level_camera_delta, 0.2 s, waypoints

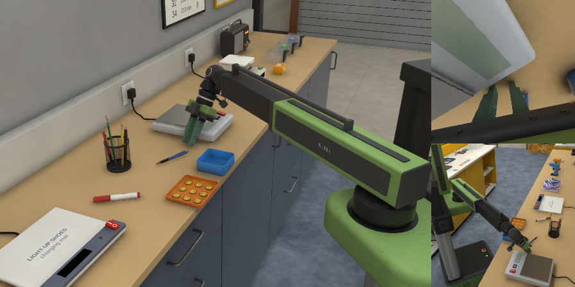R -99 767 1521, -38 86 -33, 66 0 -76, 24. Camera 785, 0 46 89, 100 0 0

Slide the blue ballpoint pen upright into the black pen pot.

R500500500500500500500
